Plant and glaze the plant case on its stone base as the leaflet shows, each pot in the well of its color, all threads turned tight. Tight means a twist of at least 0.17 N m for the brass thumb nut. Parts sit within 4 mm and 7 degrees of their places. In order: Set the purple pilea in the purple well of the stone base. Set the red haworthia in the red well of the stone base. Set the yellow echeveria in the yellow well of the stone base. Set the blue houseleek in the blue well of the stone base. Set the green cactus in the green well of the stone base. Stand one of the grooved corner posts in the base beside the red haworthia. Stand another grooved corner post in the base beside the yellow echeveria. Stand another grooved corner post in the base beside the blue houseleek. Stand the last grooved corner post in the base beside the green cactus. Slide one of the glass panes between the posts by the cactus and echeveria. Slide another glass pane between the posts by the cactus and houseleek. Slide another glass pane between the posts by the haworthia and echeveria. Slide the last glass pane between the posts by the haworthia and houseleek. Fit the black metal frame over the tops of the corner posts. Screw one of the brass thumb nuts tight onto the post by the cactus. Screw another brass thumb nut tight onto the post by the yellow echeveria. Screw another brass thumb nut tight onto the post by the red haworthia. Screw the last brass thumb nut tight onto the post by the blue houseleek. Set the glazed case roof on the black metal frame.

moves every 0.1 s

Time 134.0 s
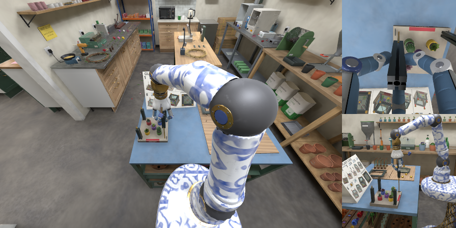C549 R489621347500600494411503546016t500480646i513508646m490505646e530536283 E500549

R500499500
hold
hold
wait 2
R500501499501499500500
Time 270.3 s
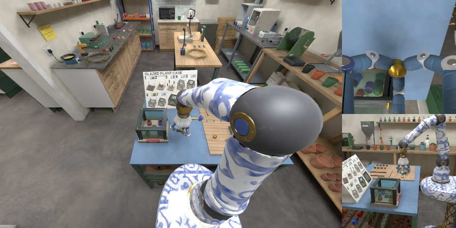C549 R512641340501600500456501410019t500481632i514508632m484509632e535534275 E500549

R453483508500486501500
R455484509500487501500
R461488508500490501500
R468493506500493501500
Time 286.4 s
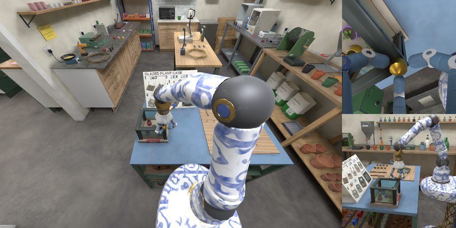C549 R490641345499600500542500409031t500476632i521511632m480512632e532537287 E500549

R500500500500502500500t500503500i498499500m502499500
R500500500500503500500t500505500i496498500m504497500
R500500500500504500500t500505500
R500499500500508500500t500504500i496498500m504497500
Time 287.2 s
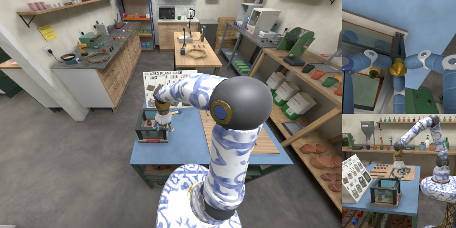C549 R490642345499600500470500405022t500480632i516508632m484510633e530537286 E500549

R500500500500558500500t500510495i488494491m513492491
R500499500500558500500e493499496
R500498500499558500500
R500498500499558500500
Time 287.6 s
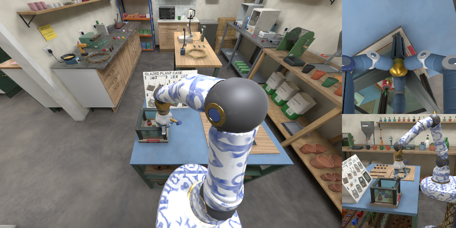C549 R490642344499600500413499451019t500482632i515507632m485509632e528537285 E500549

R501498500500558500500
R501498500500558499500
R501498500500559500500
R501498500500558500500
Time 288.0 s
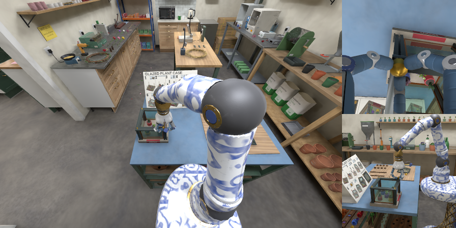C549 R490642345499600500411499545019t500482632i515508632m485510632e527537284 E500549

R501498500500558500500
R501498500499558500500
R501498500500558500500
R501498499500558500500
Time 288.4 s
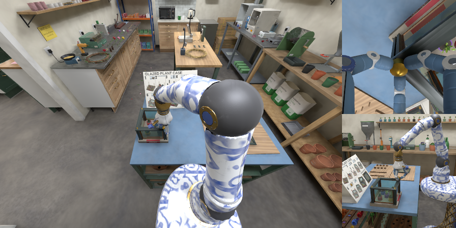C549 R490642345499600500476500597019t500482632i516508632m486510632e525537284 E500549

R501498499500558500500
R501498499499558500500
R501498499499558499500
R501498499500558499500
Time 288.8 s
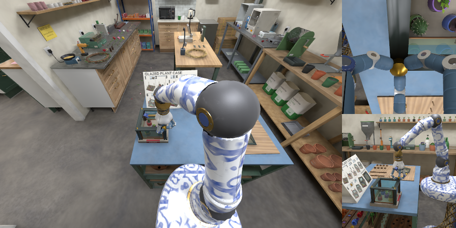C549 R490642345499600500550501587019t500482632i516508632m486510632e524537283 E500549

R501498499500558500500i488496492
R501498499500558500500
R501498499500558499500
R501498498500558499500
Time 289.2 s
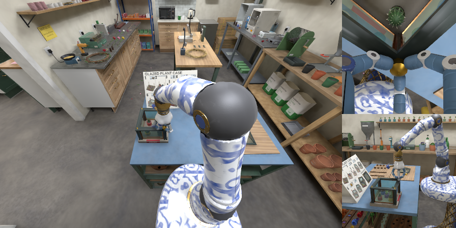C549 R490642345499600500600501508019t500482632i516508632m486510632e522537282 E500549

R501498498499557500500
R501498498499558500500
R501498499500558499500e493501495
R501498499500554499500
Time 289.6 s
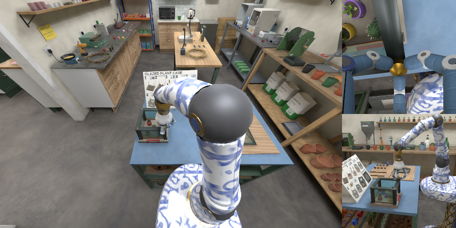C549 R490642345499600500571501430019t500482632i515508632m485509632e520537281 E500549

R501498499500534500500
R501498499500513500500
hold
hold
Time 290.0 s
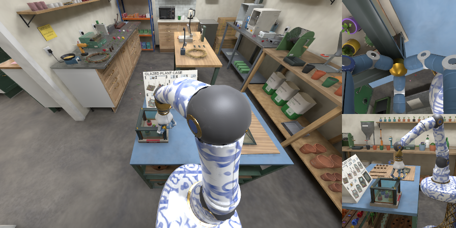C549 R490642345499600500555501416019t500482632i515508632m485509632e519537280 E500549

R500498499499497500500t500506496i491497495m509495494
R500498499500491500500t500502499i497499498m503498498
R500498499500472500500t500499500i501500500m499500500
R500498499500454501500t500498500i501500500m499501500
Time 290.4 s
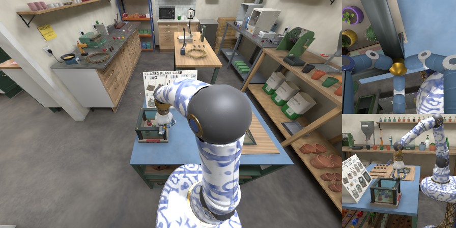C549 R490642345499600500569501428021t500481632i516508632m484509633e520537280 E500549

R500499500500445501500t500498500i502501500m499501500
R500499500500444500500t500498499m499501499
R500500500501444500500t500497499i503502499m497502499
R500500500500444501500
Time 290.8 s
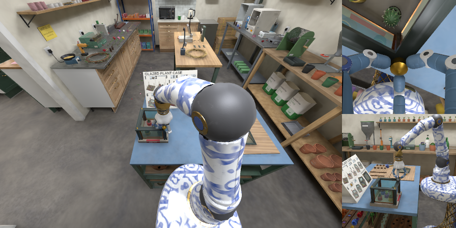C549 R490641345499600500599501513027t500478632i519510632m482511632e521537281 E500549

R501500500500444501500
R500500500500443500500t500500501
R500499500501443500500t500500501i501501501
R500499500500444501500
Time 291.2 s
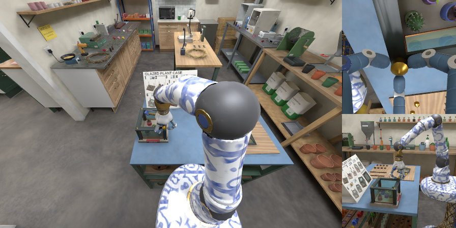C549 R490641345499600500556500583030t500477632i520511632m480512632e523537282 E500549

R501500500500444501500m499500500
R500500500500444500500
R500500500500444500500
R500500500500444500500
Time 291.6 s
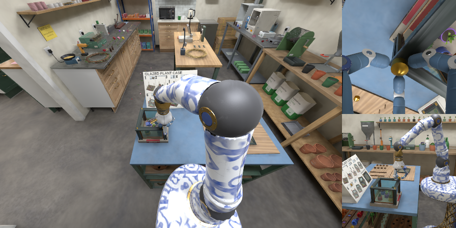C549 R490641345499600500486500599031t500477633i520511632m480512632e525537283 E500549

R500500501500444501500
R500499500500444501500
R500499500500443500500
R500500500501443500500
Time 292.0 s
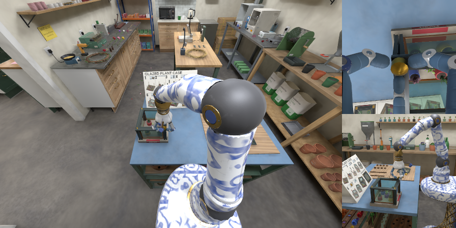C549 R490641345499600500412499547031t500477633i520511632m480512632e526537284 E500549

R500500500500444500500
R500499500500444500500
R500500500500443501500
R500500500500443501500
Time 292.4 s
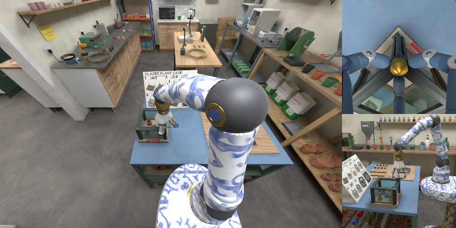C549 R490641345499600500406499465031t500477633i520511632m480512632e528537285 E500549

R500500500500444500500
R500500500501444500500
R500500500500444500500
R500499500500447500500
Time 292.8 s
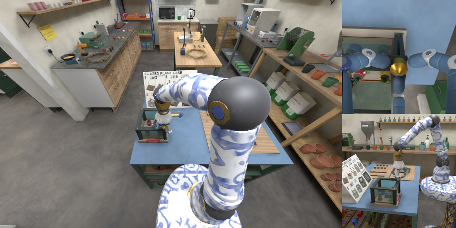C549 R490641345499600500463500407031t500477633i520511632m480512632e529537286 E500549

R500499500500467501500
R500500500
R500500500500498500500
R500500500
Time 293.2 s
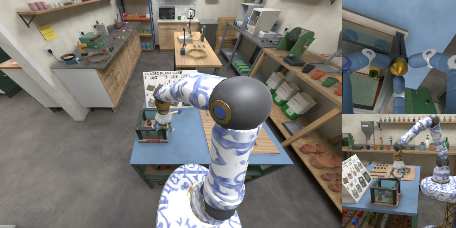C549 R490641345499600500482500402031t500477633i520511632m480512632e530537287 E500549

R500500500500501500500t500503500i498499500m502499500
R500500500500502500500t500505500i496498500m504498500
R500500500500503500500t500505500
R500500500500504500500t500504500i496498500m504498500
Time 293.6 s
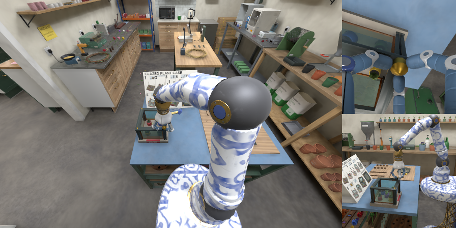C549 R490641345499600500479500402023t500481633i517510633m483510632e530537287 E500549

R500499499500508500500t500499500i496498500m504498500
R500499499500526500500i499500500m500499500
R500500499500545500500t500504497i493496495m506496496
R500500500500554500500t500511494i487493490m512492491
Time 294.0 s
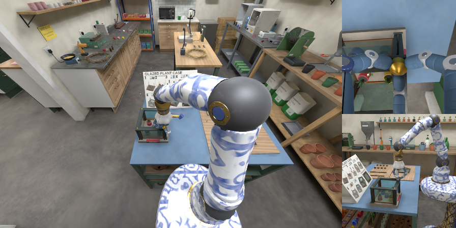C549 R490641345499600500445499416022t500480633i516509633m484510633e529537286 E500549

R500500500500556499500t500514491i483491487m516490487
R500499500500556499500t500512492i484492488
R500499500500556500500
R500499500500557500500
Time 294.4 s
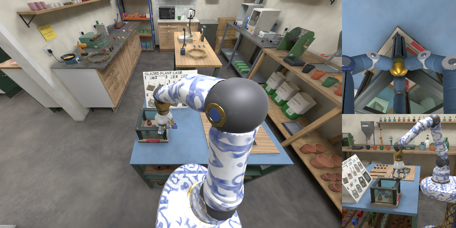C549 R490642345499600500400499495019t500482632i515508632m485510632e528537285 E500549

R500498500499557500500
R501498500499556500500
R501498500500556500500
R501498500500556500500
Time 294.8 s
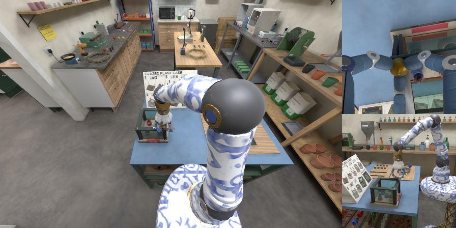C549 R490642345499600500430500571019t500482632i515508632m485510632e527537284 E500549

R501498500500556500500m514489489
R501498500500556500500e494499495
R501498500500556500500
R501498499500556499500
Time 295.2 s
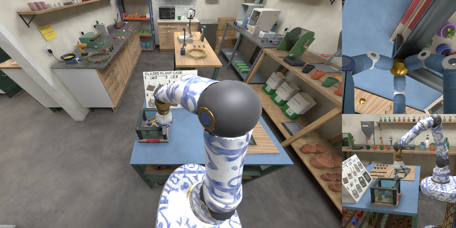C549 R490642345499600500505500600019t500482632i515508632m486510632e524537283 E500549

R501498499500557499500
R501498499500556500500
R501498499500556500500
R501498499500556499500
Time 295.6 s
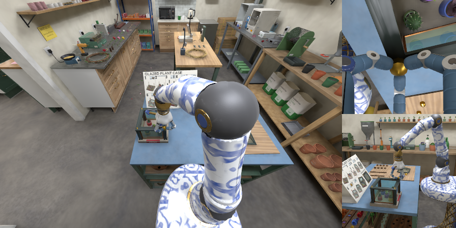C549 R490642345499600500570501571019t500482632i515508632m486510632e523537282 E500549

R500498499500557499500m513488488
R500499499500556500500
R500499499500556500500t500510493i486494490m511489490
R500498499499556499500i485494490
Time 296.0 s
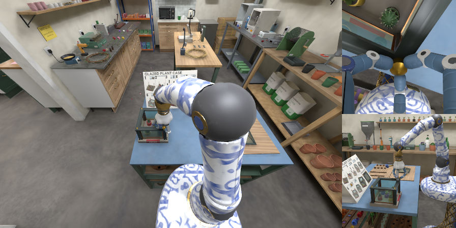C549 R490642345499600500599501485019t500482632i517506632m486510631e521537282 E500549

R500498499499554499500t500512492i483494488m512487488
R500500500500498500500i481496488m511486489
hold
Ri481498489m510485489
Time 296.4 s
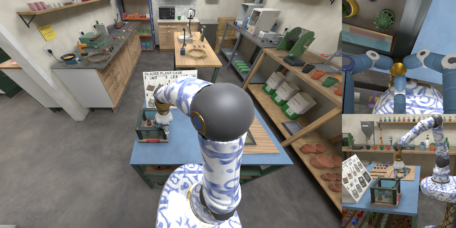C549 R490642345499600500597501476019t500482632i516506631m486510631e521537281 E500549

hold
hold
R500499498500506500500
R500498498500514500500i483497489m512485488
R499498498500517500500
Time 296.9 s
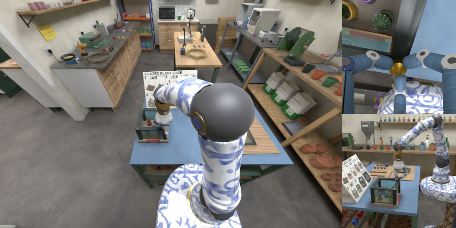C549 R490642345499600500594501467019t500482632i516505631m486511631e521537281 E500549

R499497497500517500500
R499497498500517500500i482499489m510482488
R499498498500517500500
R500499499500500500500
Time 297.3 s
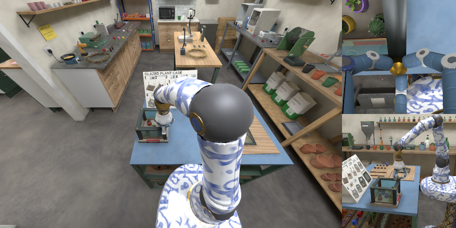C549 R490642344499600500584500445020t500482632i517504632m487512631e520537281 E500549

Ri481501489m509481488
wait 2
Rm509481487
Ri482499490m510482488
Rt500506496i492499496m506493495
Rt500499500i499500500m501500500
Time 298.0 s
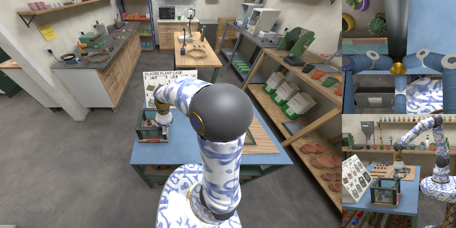C549 R490642345500600500587500451020t500481632i517505632m487511632e520537281 E500549

R500498499i501501500m499500500
R500498499t500498500i501501500m498500500
R500498499i501502500m497500500
Rt500497499i502502499m497501499
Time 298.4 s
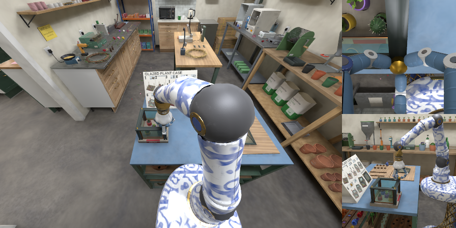C549 R490641344499600500587500450025t500479633i519506633m485512632e521537281 E500549

R501494500500499500500t500494499i505506499m494502500
R502486500500498500500t500495500i504507500m494501501
R509483501500494500500i503505501
R519486501500489500500i501503501m497500501
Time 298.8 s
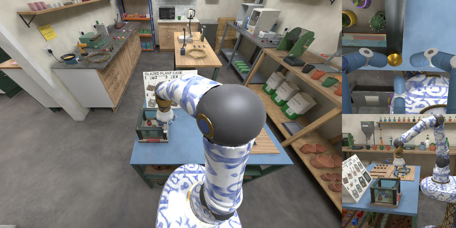C549 R493636345499600500590500456036t500474632i523512632m479513632e523536279 E500549

R532494502500481500500
R544503502500474500500
R549509503500469500500
R549511503500467500500
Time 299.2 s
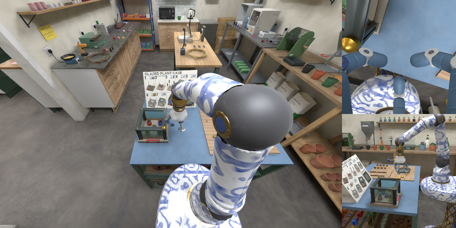C549 R512638346499600500600501495037t500473632i523513633m478513633e529535277 E500549

R547512503500465500500
R545511502500464500500
R544511502500464500500
R543511503500465500500
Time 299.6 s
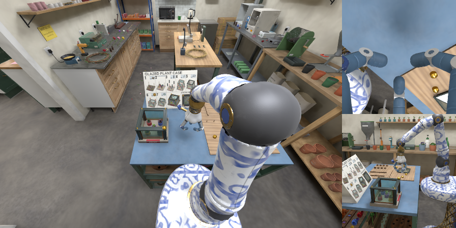C549 R531642347499600500589501546037t500473632i523513633m478513633e533535279 E500549

R543511503501465500500
R544511502501465500500
R544510502500464500500
R545511503500464499500
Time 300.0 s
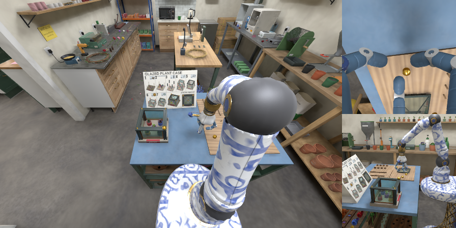C549 R548647348499600500560501580037t500473632i523513633m478513633e536536284 E500549

R547513504501465499500
R550515503501466500500
R545518503500469500500
R537522502500475500500
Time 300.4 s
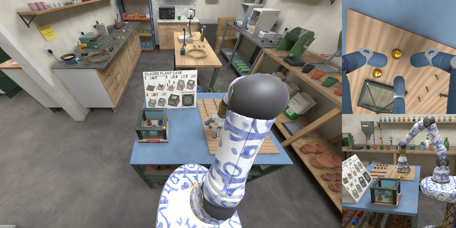C549 R570655350499600500510500600037t500473632i523513633m478513633e542539293 E500549

R524522502501483499500
R511518500501490499500
R502511500
R500504500
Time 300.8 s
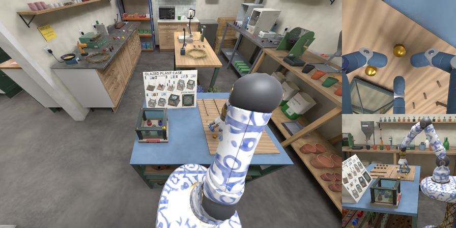C549 R575661350500600500497500600037t500473632i523513633m478513633e546542299 E500549

hold
hold
R500501500
R500509501
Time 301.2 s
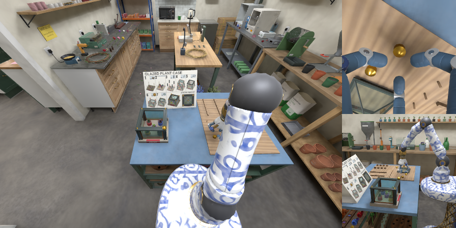C549 R575662350500600500497500600037t500473632i523513633m478513633e546542299 E500549

R500517501
R500525500
R500528500
R500523500
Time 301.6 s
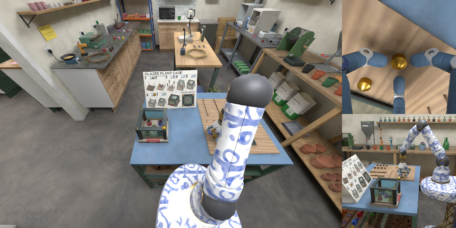C549 R575673350500600500497500600037t500473632i523513633m478513633e548546305 E500549

R500516500
R499508500
hold
R500500500
hold
Rt500504500i498499500m502498500
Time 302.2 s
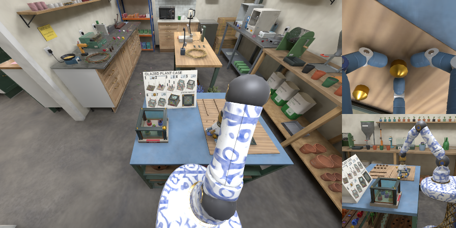C549 R575676351500600500497500600037t500473632i523513633m478513632e549548308 E500549

Rt500506500i496498500m504497500
Ri496498500
Rt500504500i496498500m504498500
Rt500503500i496498500m504498500
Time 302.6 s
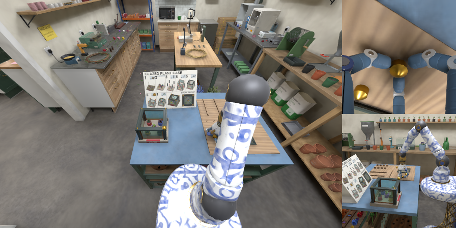C549 R575676351500600500497500600027t500479632i519511633m482510632e549548308 E500549

Ri496498500m504498500
Rt500503500i496497500m504498500
Rt500498500i496497500m499500500
Rt500500499i498499499m502499499
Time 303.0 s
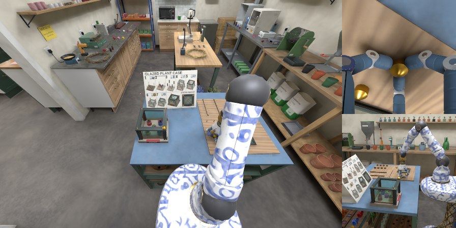C549 R575676351500600500497500600022t500481633i516509633m484509633e549548308 E500549

Rt500503497i495498496m505497496
Rt500505497i494497495m508496495
Ri495498497m506497497
R500499500i495498497m506497496
